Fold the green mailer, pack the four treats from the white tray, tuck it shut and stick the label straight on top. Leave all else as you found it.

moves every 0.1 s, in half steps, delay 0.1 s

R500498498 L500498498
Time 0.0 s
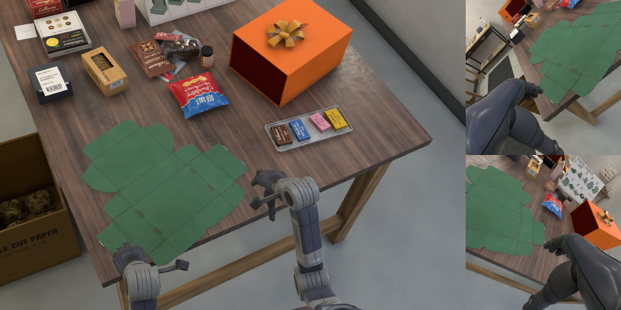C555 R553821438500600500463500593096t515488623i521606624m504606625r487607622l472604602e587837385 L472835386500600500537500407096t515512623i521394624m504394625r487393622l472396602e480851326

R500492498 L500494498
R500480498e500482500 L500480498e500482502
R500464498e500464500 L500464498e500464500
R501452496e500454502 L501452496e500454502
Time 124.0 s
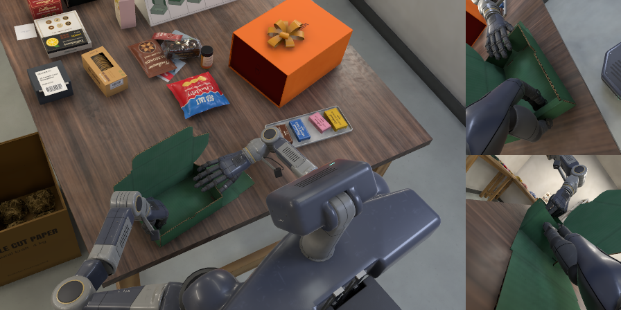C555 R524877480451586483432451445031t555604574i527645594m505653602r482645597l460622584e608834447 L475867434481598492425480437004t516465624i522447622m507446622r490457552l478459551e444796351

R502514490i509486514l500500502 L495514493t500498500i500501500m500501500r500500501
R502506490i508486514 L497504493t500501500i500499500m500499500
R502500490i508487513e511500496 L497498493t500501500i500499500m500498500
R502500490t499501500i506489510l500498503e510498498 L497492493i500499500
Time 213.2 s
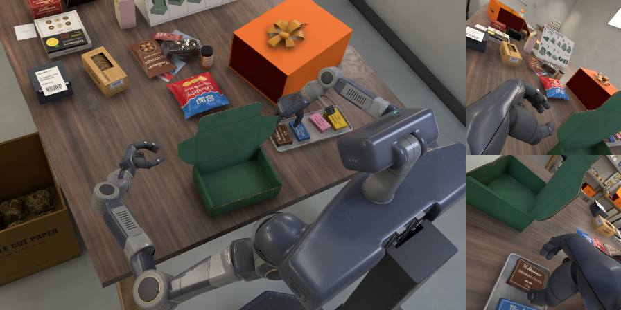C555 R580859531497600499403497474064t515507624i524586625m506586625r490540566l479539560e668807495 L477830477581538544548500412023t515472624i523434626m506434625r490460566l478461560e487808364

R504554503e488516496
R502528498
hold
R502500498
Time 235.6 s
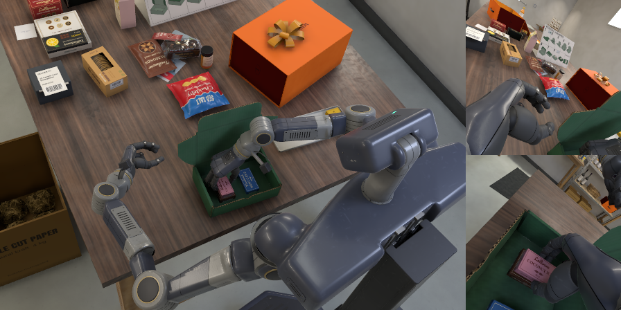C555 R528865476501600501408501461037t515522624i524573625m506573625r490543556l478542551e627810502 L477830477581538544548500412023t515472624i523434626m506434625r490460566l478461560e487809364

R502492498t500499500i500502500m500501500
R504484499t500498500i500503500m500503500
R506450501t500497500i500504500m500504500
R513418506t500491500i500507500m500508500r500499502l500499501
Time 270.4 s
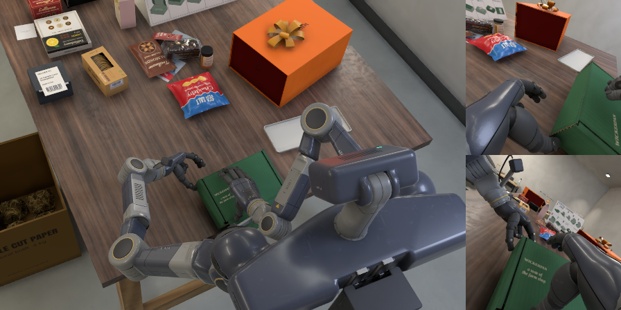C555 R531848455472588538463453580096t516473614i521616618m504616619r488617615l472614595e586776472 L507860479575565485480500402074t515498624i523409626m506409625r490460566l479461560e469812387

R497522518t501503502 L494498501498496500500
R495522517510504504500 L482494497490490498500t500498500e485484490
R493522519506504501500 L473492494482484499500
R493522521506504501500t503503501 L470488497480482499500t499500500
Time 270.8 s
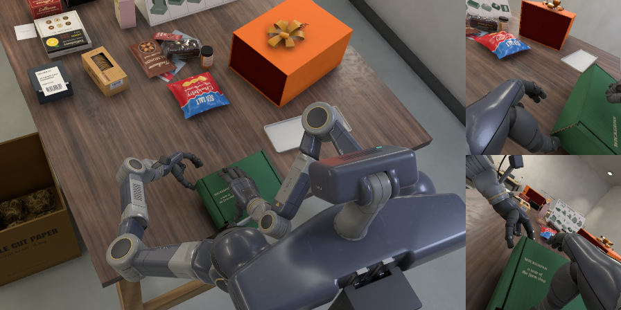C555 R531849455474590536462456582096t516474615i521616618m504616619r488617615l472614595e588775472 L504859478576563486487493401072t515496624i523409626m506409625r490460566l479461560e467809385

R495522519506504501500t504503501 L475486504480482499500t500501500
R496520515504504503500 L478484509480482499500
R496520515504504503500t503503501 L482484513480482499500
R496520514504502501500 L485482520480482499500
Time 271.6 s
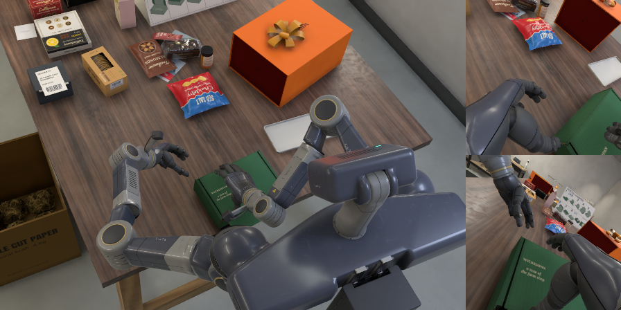C555 R530850458479594525461468586096t516476616i521616618m504616619r488617615l472614595e592772475 L497852484581558489512465407073t515497624i523409626m506409625r490460566l479461560e463799388

R499516506500502500500 L490480523480482499500
R499514506500502500500 L490480523480482501500e500460528
R499514506496502497500 L491482519484484501500
R497518506490502496500 L496488510
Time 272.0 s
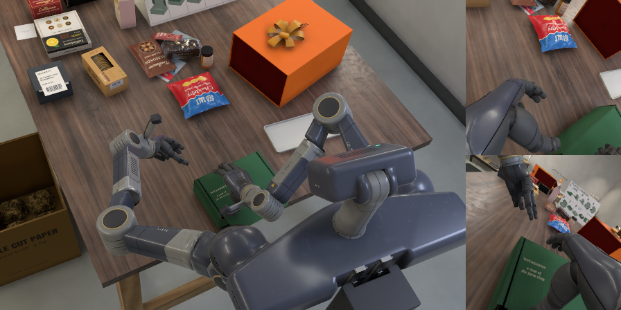C555 R529851459482597519461476589096t516477616i521616618m504616619r488617615l472614595e595771476 L494847490582556492525451417073t515497624i523409626m506409625r490460566l479461560e462790395

R497520506487502494500t503501500 L500496502498498500500
R499520506485500494500
R497520506485500494500e511502506 L502500498
R497520506485502494500e509502506
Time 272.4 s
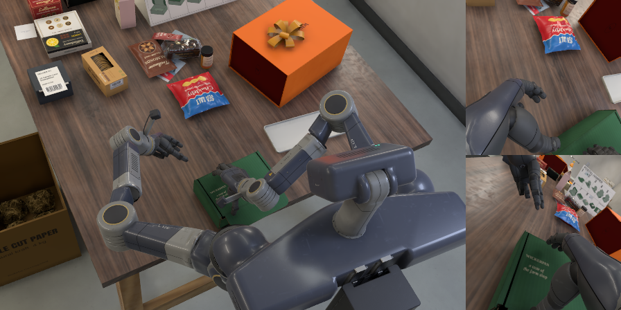C555 R529854460489599504459492591096t516477616i521616618m504616619r488617615l472614595e599771478 L494847491583556492526450417073t515497624i523409626m506409625r490460566l479461560e462790396

R499516506487502494500t502501501e507506505
R499512504e502506500 L500500498
Rt502500500
Rt503500500m500501501
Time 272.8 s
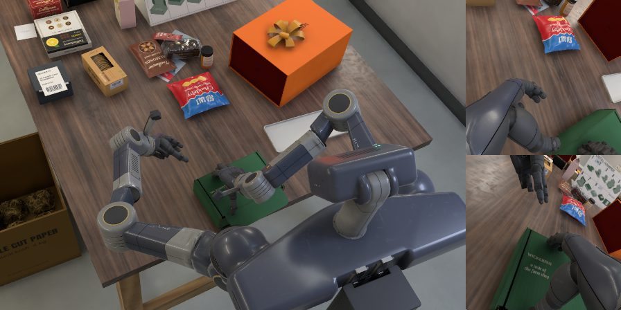C555 R528855460492600499460498591096t517477617i521616618m504616618r488617615l472614595e600770478 L494847490582556492526450417073t515497624i523409626m506409625r490460566l479461560e462790395

hold
R502510500
hold
Rm500502501 L502500498
L503500496
hold
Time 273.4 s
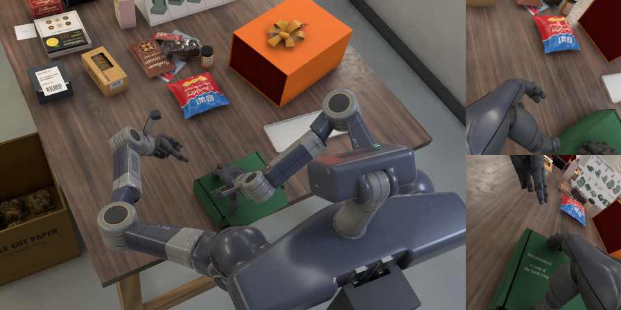C555 R528855460491600499460497591096t518477617i521616618m504616619r488617615l472614595e600770478 L494847490583556492525450417073t515497624i523409626m506409625r490460566l479461560e462790395

Rm500502501
Rm500502501 L502500500
Lt500497500i500501500m500503500
R499512504 Lt500489500i500510500m500511500
R496512510 Lt500488500i500511500m500512500
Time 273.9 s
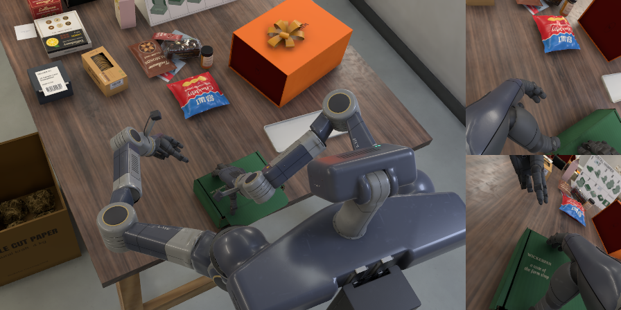C555 R528855460491600499459497591096t518477617i521616618m504617619r488617615l472614595e600770478 L494847490582556492526450417066t515493624i523412626m506413625r490460566l479461560e462790395

R495510521 Lt500488500i500511500m500512500
R491510531 Lt500490500i500511500m500512500
R488510539t501502501 Lt500491500i500512500m500512500
R486510540e508498503 Lt500491500i500513500m500512500
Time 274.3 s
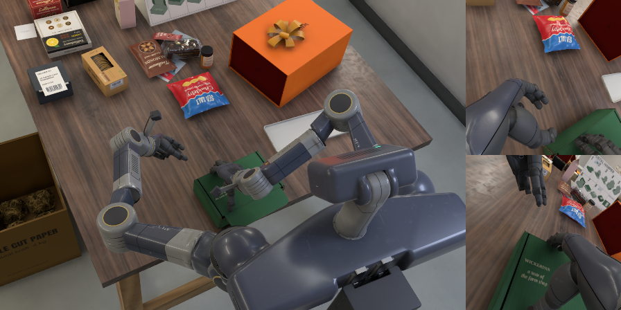C555 R526855465491600499460497591096t522477616i521616618m505619619r488617615l472614595e601771479 L494847490583556492526450417036t515479624i523428626m506429625r490460566l479461560e462790395

R488508541 Lt500490500i500513500m500511500
R490506539m500498501 Lt500490500i500506500m500505500
R493506533t497502501m500497501 Lt500498499i500503499
R493506529t496502501 Lt501487496i499509497m500508497r500500499l500499499
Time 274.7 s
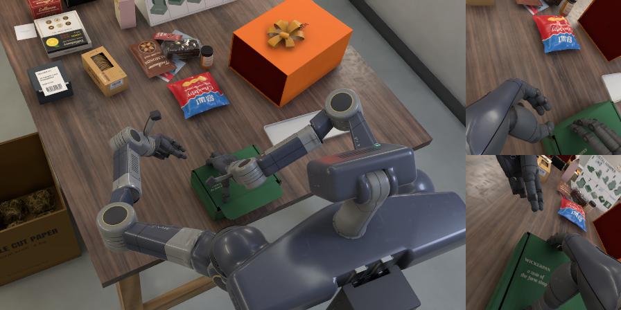C555 R523855472491600499460498592096t523476616i521616618m504619619r488617615l472614595e602770479 L494847490583556492525450417016t515469624i524438626m506439625r490460566l479461560e462790395

R494506523m500497501 Lt500497500i500502500m500502500r500500501l500499500
R498506516t495503501m501496501 Lt501488497i499505499m500505498r500500499l500500499
R500506510 L502500500t499505502i501497501m500497501r500500501l500500501
Lt500497499i500502499m500502499r500500499l501500500
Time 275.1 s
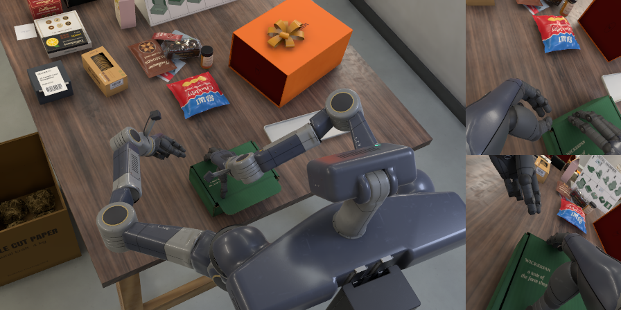C555 R522855475491600499460498592096t522476616i521616618m504619618r488617615l472614595e602771479 L494847490583556492526450417003t516461622i523443624m506443624r490460565l478461559e462790395

Rt496504501m501495502 Lt501487495i499507497m499507497r500500498l501500498
Lt500502501i500498501m500498501r500500501l501500500
L504502501r500500501l500500501
Rm500494502 L531514495500502500500
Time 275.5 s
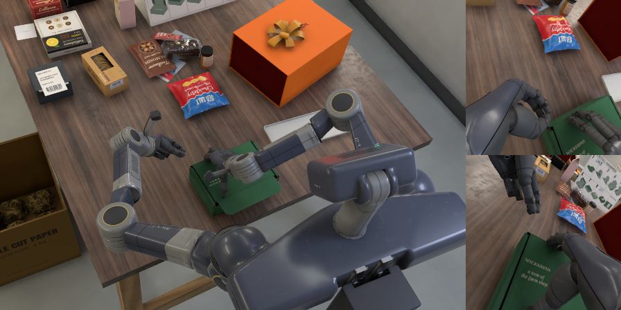C555 R522855475491600498460498592096t522476616i521616618m504619618r488617615l472614595e602771479 L494847490583556492526450417005t515462623i523442625m506442624r490460566l479461559e462790395

Rt497504502 L565530488500506500500
R504500503509498506500m500493503e500498500 L566542490
R507492497520494511500t498504502m501493503 L547548497500502500500e511522510
R507486493528492515500 L524534500
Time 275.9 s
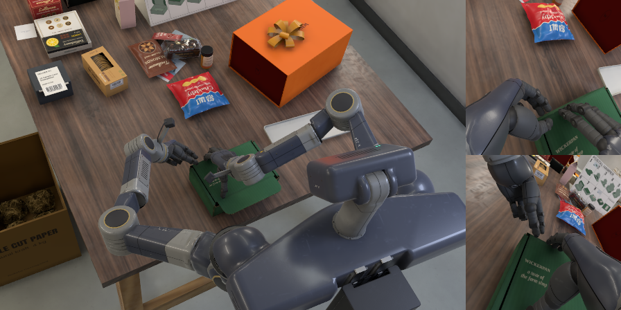C555 R522855475489599502459493591096t522476616i521616618m504614620r488617615l472614595e602770479 L505854488582556489523450417010t515465624i523441626m506440625r490460566l479461560e463793395

R507484491530492515500t497504501m500502499 L510512500
R509486491530492515500m500504498 Lt497498500
R509486491532492515500t496503501e486508496
R507486493532492515500t495502501e483508495 L505506497t495498499
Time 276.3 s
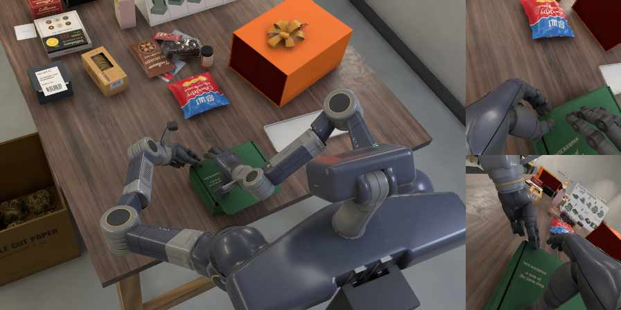C555 R522850473477595523456469584096t525479617i521616618m504616619r488617615l472614595e601770479 L506856488583555490523450416012t518467625i523441626m506440625r490460566l479461560e464795396

R507488495532492515500t493501501e481512493 Lt495497499e502506500
R506492499522494512500t492501501 Lt494497499
R506500503t490500501
Rt489500501 Lt493496499
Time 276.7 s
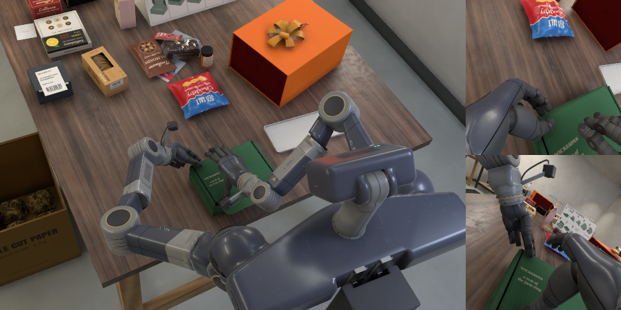C555 R522847472469589534456455577096t525478617i521616618m504616619r488617615l472614595e599772478 L507856488583555490523450416012t518467625i523441626m506440625r490460566l479461560e464795396

R505504505506500499500t488501501 Lt492496499
Rt487501500
Rt486501500 Lt492496498
Rt485501500 Lt491496498
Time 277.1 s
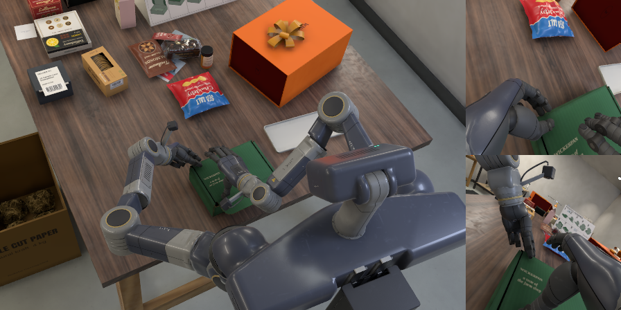C555 R522847472469588535456454577096t524478617i521616618m504616619r488617615l472614595e598772478 L507856488583555490523450417012t517467625i523441626m506440625r490460566l479461560e464795396

R512496502t483501500
R517486497t482501499 Lt491495498
R523484479506498501500t487500498 Lt491495498
R529486460506498503500t501498500e490504496 Lt491494498
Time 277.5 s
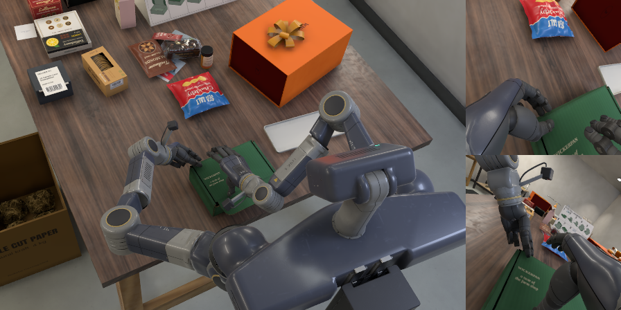C555 R525845471469588536456453577096t506479617i521616618m504616619r488617615l472614595e599771478 L507856489583555489523450417013t516468625i523441626m506440625r490460566l479461560e464795396

R530496450506498503500t508498500e483510493 Lt491493498
R526504451506498503500e479520491
R519514467504500503500t505500500e483526491 Lt491493497
R513522484504500503500t502500500e487526492
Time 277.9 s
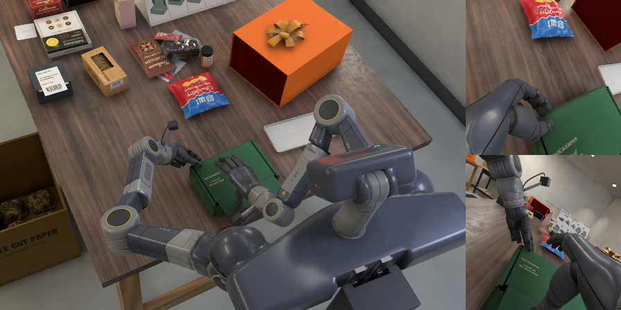C555 R530846461466586539456449574096t514478617i521616618m504616619r488617615l472614595e595775476 L507856489583555489523450417011t516467625i523441626m506440625r490460566l479461560e464795396

R507528493504500501500e493528495 Lt491493497
R505530495504500501500t502498499e497534495
R504524499t502496499e501530496 Lt490492497
R502516500t502494498e498514498 Lt490491497
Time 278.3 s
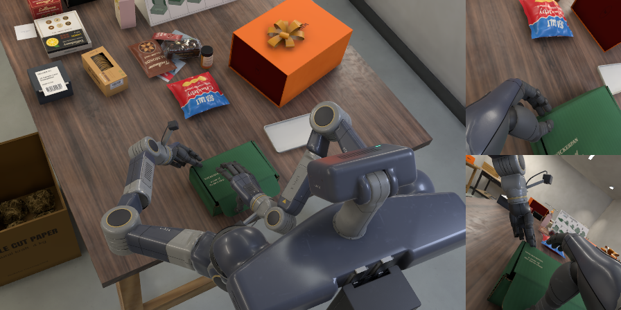C555 R531850460466585540457448573096t515479618i521616618m504616619r488617615l472614595e595780476 L507856488583555489523450417013t516468625i523441626m506440625r490460566l479461560e464795396

Re496506497
Lt490490497
hold
R499520506504500503500e506526499 Lt490489496
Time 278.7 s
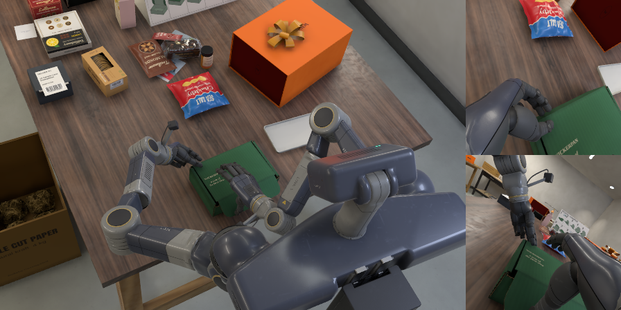C555 R531850460466585540457448574096t515476617i521616618m504616619r488617615l472614595e594780475 L507856488583555489523450417013t515468625i523441626m506440625r490460566l479461560e464795396

R499538508506498503500e514548498 Lt490489496
R501550508e519560495 Lt490488496
R501550508e521560493
R494530515t499501500e515536496 Lt490488495
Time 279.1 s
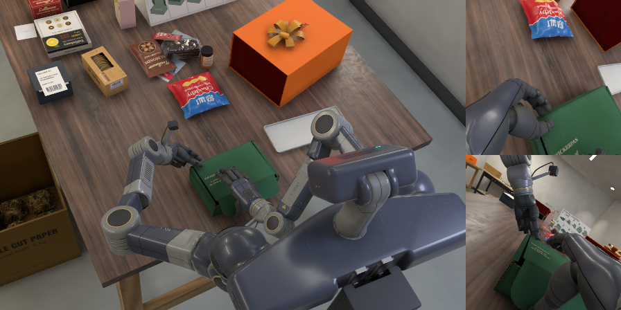C555 R531859460465584541456447572096t517475616i521616618m504616619r488617615l472614595e598791475 L507855488583555489523450417012t515467625i523441626m506440625r490460566l479461560e464795396

R491510521t499502500
R488492526
R485482528t499502500
R488482524 Lm500502500
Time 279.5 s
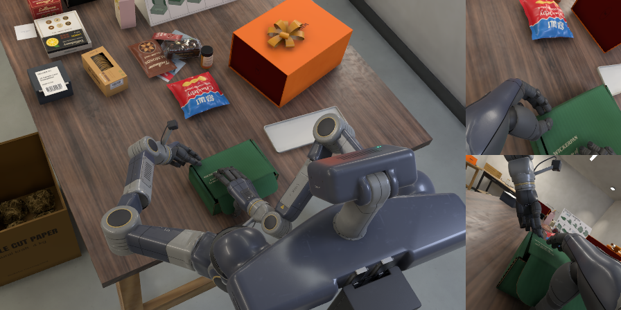C555 R529859463465584541456447572096t517477616i521616618m504616619r488617615l472614595e600791476 L507855489583555490523450417010t516464624i523441626m506438626r490460566l479461560e464795396

Rt500501501 Lm500503500
Lt488493497m500504499
Rt500501501 Lt488494497m500505498
R496496512502502502500t500501500 Lt487494497m500506498
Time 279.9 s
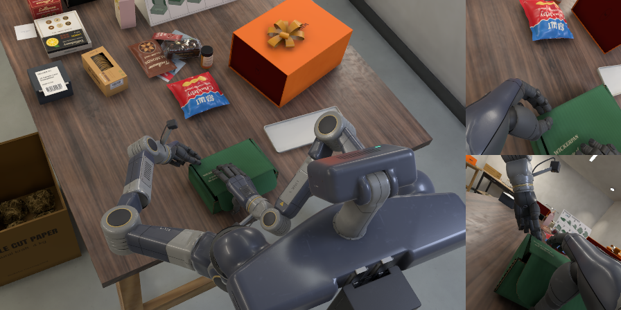C555 R529858464465584541456446572096t516477617i521616618m504616619r488617615l472614595e600790476 L506855489583555490523450417009t516463623i523441626m507438626r490460566l479461560e464795396

R496494512t499501500 L507516493494502501500t487495498
R494488513 L507514497480502497500m499506498
R491482517500504500500t499500500 L506512499469502493500m499506498
R488476522t501500500 L504508501465502492500t487494497m499506498
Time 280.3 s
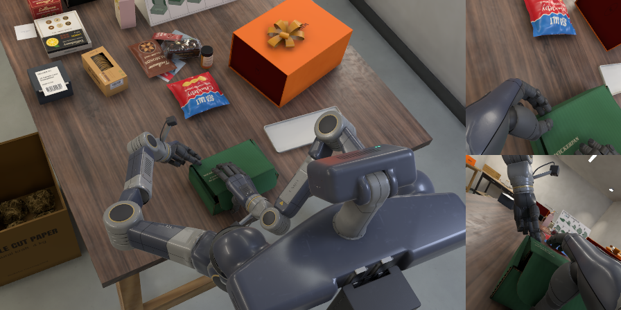C555 R528856465465584542457446572096t516478617i521616618m504616619r488617615l472614595e600789476 L507855490585550483521439423011t514466625i523441626m506439626r490460566l479461560e466793402

R489470520498502500500t502500500e507472509 L504504499469502493500
R492462515496502499500t503500500e507466509 L505504495482502497500t490492496m500506498
R494462511496500497500 L506504491
R492466515494500497500 Lt494492497
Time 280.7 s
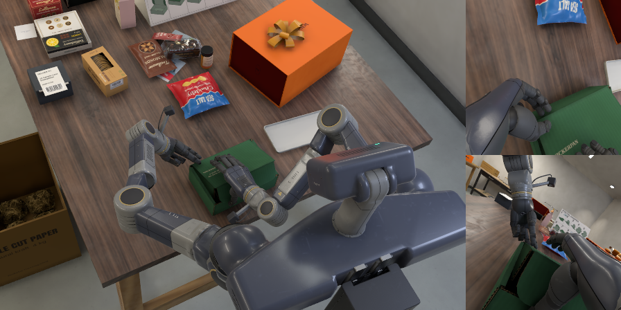C555 R526850468466585540456449574096t517478617i521616618m504616619r488617615l472614595e602784478 L507854491586545476519428433011t511466624i523441626m506439626r490460566l479461560e470792408

R486474524491502494500
R481486533487502492500 Lt495493497m500507497
R477494541483502489500e517470509
R478502539480500489500e515474506 Lt495494498m499507497
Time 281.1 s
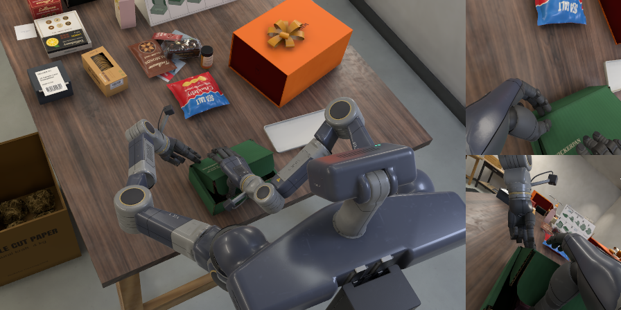C555 R523848474472591531454459579096t518478617i521616618m504616619r488617615l472614595e605778480 L506854490586545477519428433010t513466624i523441626m507440626r490460566l479461560e470791408

R481502531483500491500e510484504 Lt495494498
R491498519t500499500 Lm499506497
R496498512496502499500 Lt496494498
R496502512498502500500
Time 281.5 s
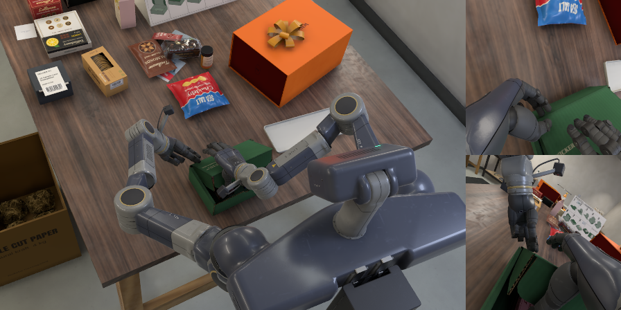C555 R522848476476594524452467581096t518477617i521616618m504616619r488617615l472614595e607776480 L506854490586545477519429433010t513465624i523441626m506440625r490460566l479461560e470792408

hold
R504498499502502500500t502500501 Lt496495499
R521488469507500505500e498500500
R536476441513498508500t501501500e488500496
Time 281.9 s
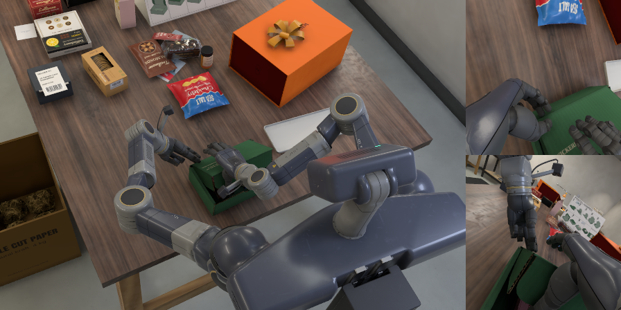C555 R523847474474593526452464580096t518476617i521616618m504616619r488617615l472614595e607776480 L506854490586544476519428433010t513467625i523441626m506443624r490460566l479461560e470792408

R543462430517498509500t499502500 L510508489t497493498
R540448437515500508500 L507504495506500503500m500503499
R525430459507500505500t498501500e496476499 L496496515517498507500t498493498m500498501e497498495
R511416480t498500500e506454503 L491502529529498509500m500496502e497504493
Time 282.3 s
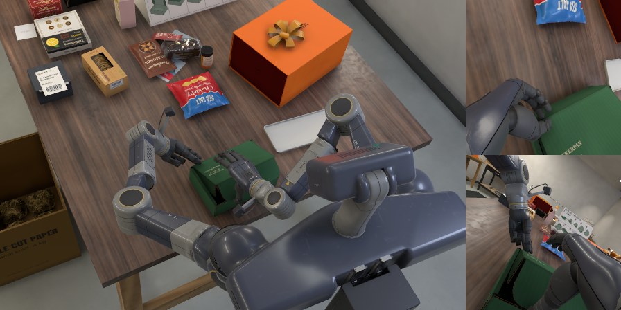C555 R530836462468588535454454576096t517478617i521616618m504616619r488617615l472614595e604775480 L506855491585548479520432429004t511462623i523441626m506446623r490460566l479461560e469792407

R507410491502500500500e514450504 L500522526537498510500t502500500m500495502
R507424495t499499500e514458502 L510532514533498509500t503504501
R505460495 L510518504519498505500t503505502
R503488496t499500500 Lt502504501
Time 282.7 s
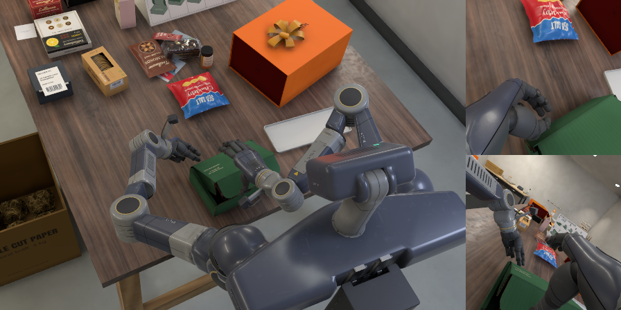C555 R531821460468588535454453576096t516477617i521616618m504616619r488617615l472614595e606767480 L507860496583555490524450417008t514464624i523441626m506441625r490460566l479461560e468796403

R502498498
hold
hold
hold
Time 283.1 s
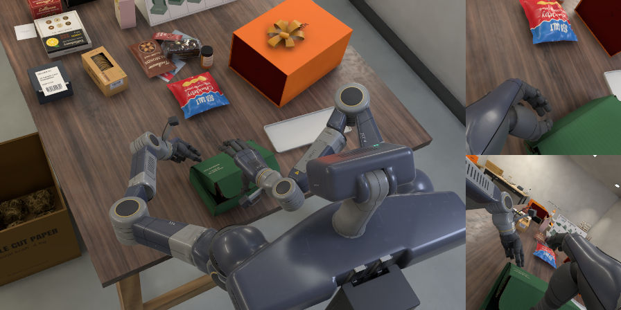C555 R531821461468588535454453576096t515478617i521616618m504616619r488617615l472614595e606767480 L507860496583556491524450417010t515466624i523441626m506441625r490460566l479461560e468796403

R502498498 L503498496
L503498494
R504498501
hold
R502498498
